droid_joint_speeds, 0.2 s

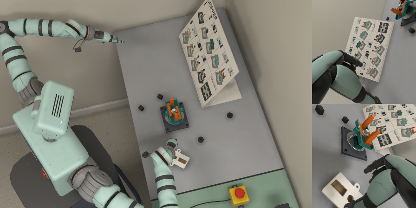R joints 38 82 -40 136 72 -66 61, 406 -223 73, 2 1 -100, 88 47 2, 48, tips 12 -2 104, 12 80 105, 6 37 62. L joints 35 104 -23 126 92 -36 8, 477 301 223, 45 8 -89, -64 73 -26, 61, tips 13 11 103, 13 -89 104, 5 -37 63. Torso joints 246. Base. Camera 74 -784 1838, 21 40 -89, 81 -59 -7

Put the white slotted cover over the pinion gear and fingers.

[-0.16, -0.04, -0.04, 0.01, -0.25, -0.04, 0.26, 0.40, 0.000, 0.000, 0.000, 0.000, 0.000, 0.000, 0.000, 0.000, 0.000, 0.00, 0.00, 0.00, 0.00, 0.00, 0.00, 0.00, 0.25, 0.000, 0.000, 0.000, 0.000, 0.000, 0.000, 0.000, 0.000, 0.000, 0.000, 0.000, 0.000, 0.00]
